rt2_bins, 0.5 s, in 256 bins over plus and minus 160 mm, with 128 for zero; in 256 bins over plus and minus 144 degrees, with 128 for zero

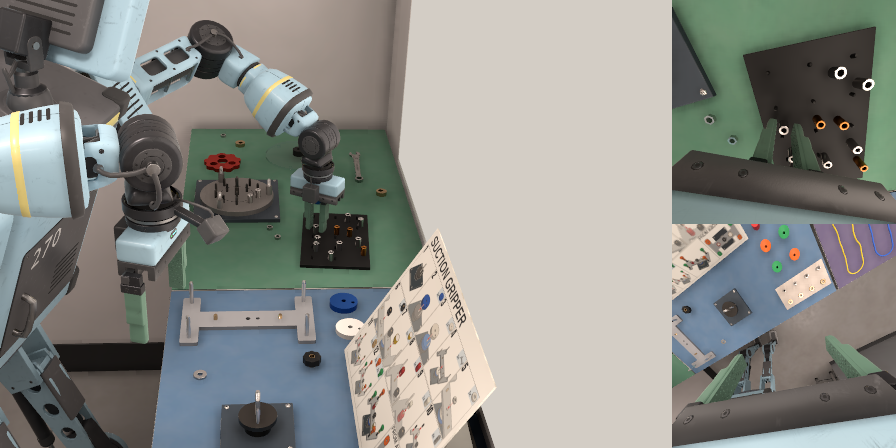R 436 -345 390, 0 0 -100, 0 -100 0, 110. L 431 515 31, 0 0 -100, 98 -19 0, 21. Base. Camera 833 -1208 1047, -18 85 -50, 97 23 4

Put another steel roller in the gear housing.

0 128 128 128 128 128 128 0 127 128 137 128 128 128 254 128 128 128
